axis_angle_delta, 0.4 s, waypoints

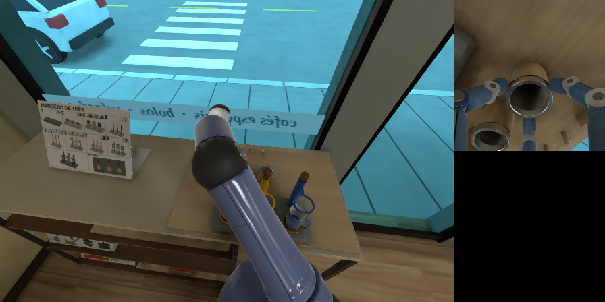R 537 250 78, 0 0 -100, 99 14 0, 57, tips 0 -37 147, 31 18 147, -32 18 147. Base. Camera 20 161 698, 69 9 -72, 12 -99 0

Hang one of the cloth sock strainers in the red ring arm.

rotation: 0.93 -0.37 -0.10 0.3; gripper: 3.7; thumb: 0.0 1.0 -0.3; index: -1.3 -0.7 -0.4; middle: 1.3 -0.8 -0.5
base: 0.0 0.0 0.0
